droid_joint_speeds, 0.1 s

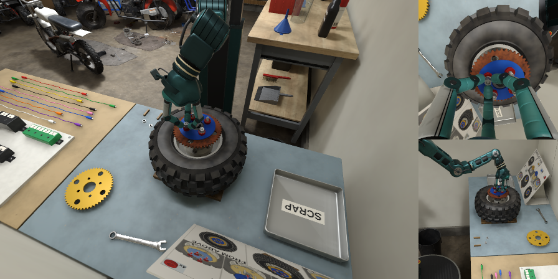R joints -10 35 73 -35 -88 -121, 597 30 223, 0 0 -100, -60 80 0, 15, tips 0 -16 151, 13 8 152, -13 8 151. Torso joints 835. Base. Camera 964 174 615, -63 -13 -77, -22 98 1

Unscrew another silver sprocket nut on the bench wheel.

[-0.03, 0.42, -0.81, -0.27, -0.76, 1.54, 0.87, 0.000, 0.000, 0.000, 0.000, 0.000, 0.000, 0.000, 0.000, 0.000, 0.000, 0.000, 0.000, 0.00]
